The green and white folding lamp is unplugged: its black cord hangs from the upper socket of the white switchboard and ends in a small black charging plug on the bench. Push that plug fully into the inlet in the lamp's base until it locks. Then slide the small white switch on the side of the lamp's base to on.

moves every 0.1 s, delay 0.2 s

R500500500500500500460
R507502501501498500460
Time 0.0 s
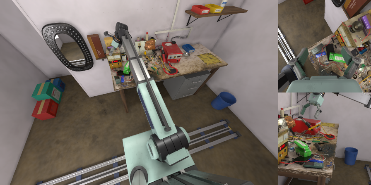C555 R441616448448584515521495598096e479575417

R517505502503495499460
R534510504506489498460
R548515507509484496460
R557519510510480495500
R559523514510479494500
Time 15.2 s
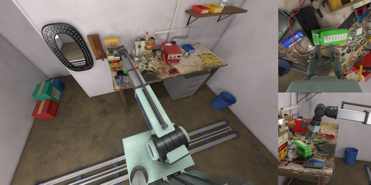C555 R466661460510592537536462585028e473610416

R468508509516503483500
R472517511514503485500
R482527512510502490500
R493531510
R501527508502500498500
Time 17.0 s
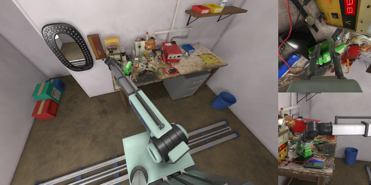C555 R453674468535574557526434570028e446631414

R510509518
R507508513500501500500
R505508507
R503508503
R502508501
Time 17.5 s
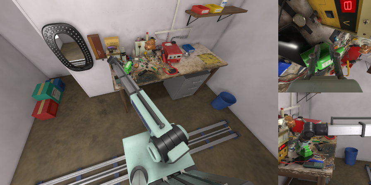C555 R457678475536574556527434570028e449634421

hold
R500504501
R500502501
R501502503
R501501504
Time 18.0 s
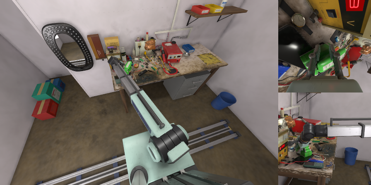C555 R457680475536574557527434570028e449636422

R502501505
R502501505
R502501505
hold
hold
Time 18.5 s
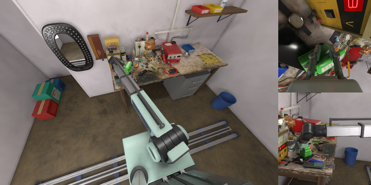C555 R458680477536574556527434570028e450636423

R500499501
R499496500
R497492498
R495489494
R491487487
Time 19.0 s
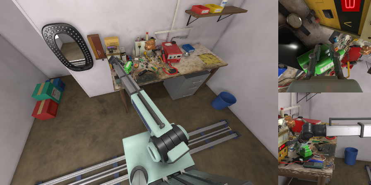C555 R458679477536575556527434570028e450635423

R488488481
R487489479
R489491481
R491493485
R493495489
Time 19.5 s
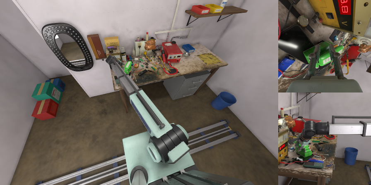C555 R454674471536574557527434570028e447631418

hold
hold
hold
hold
R498491496500500500540
R496481491500500500540
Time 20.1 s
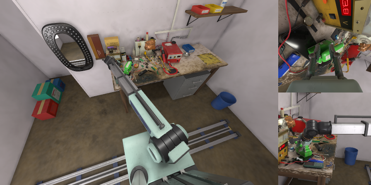C555 R452673468536574557527434570028e445630414

R496468481499500502540
R498461470498499504540
R504461459496499508540
R509467451494498511527
R512475452493498512500
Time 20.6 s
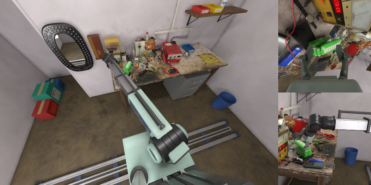C555 R451663461533576556528436571074e445622410

R512480457494498511500
R509485466495499508500
R506489476497499506500
R504494486
hold
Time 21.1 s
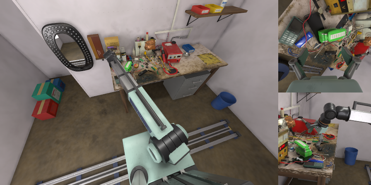C555 R455653443520584550535446576096e456608395

hold
hold
hold
hold
hold
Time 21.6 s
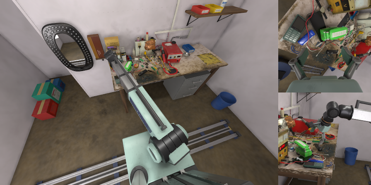C555 R456652441518585549536448577096e458606392

hold
hold
hold
hold
hold
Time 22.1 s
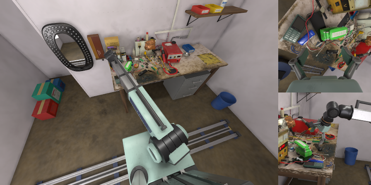C555 R456652441518585549536448577096e458606392

done
